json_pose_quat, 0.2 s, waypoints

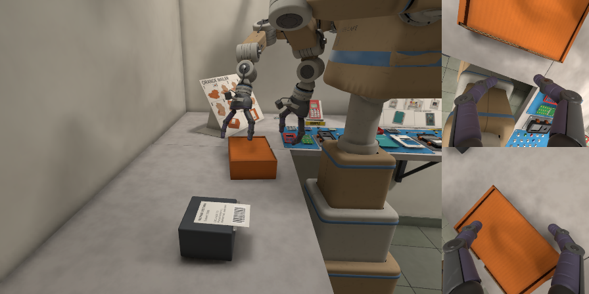R 426 -3 116, 15 43 -89, 74 -65 -19, 113, tips 0 -65 146, 0 64 147. L 243 -5 119, 15 -23 -96, 42 -87 27, 61, tips 0 39 146, 0 -38 147. Base. Camera 422 829 412, 7 -92 -38, -100 -7 -1
{"right": {"position": [0.426, -0.003, 0.116], "rotation": [0.174, -0.893, -0.382, -0.161], "gripper": 0.113, "thumb": [0.000, -0.065, 0.146], "index": [0.000, 0.064, 0.147]}, "left": {"position": [0.243, -0.005, 0.119], "rotation": [0.131, 0.965, 0.223, 0.050], "gripper": 0.061, "thumb": [0.000, 0.039, 0.146], "index": [0.000, -0.038, 0.147]}, "base": [0.000, 0.000, 0.000]}

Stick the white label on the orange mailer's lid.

{"right": {"position": [0.426, -0.004, 0.116], "gripper": 0.112, "index": [0.000, 0.064, 0.146]}, "left": {"position": [0.248, 0.015, 0.119], "rotation": [0.155, 0.957, 0.238, 0.052], "gripper": 0.054, "thumb": [0.000, 0.032, 0.146], "index": [0.000, -0.031, 0.147]}}
